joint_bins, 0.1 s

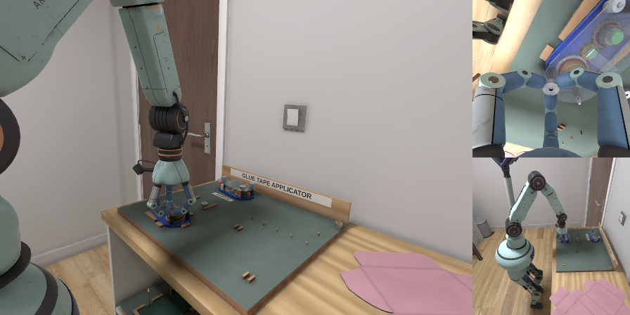R joints -18 25 128 -5 22 19, 353 119 55, 0 0 -100, 100 7 0, 16, tips 0 -17 132, 14 7 132, -14 7 132. Torso joints 303. Base. Camera 15 -418 357, 72 66 -23, 68 -73 4

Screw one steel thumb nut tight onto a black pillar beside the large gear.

127 128 128 127 127 169 2 128 128 128 128 128 128 128 128 128 128 128 128 128
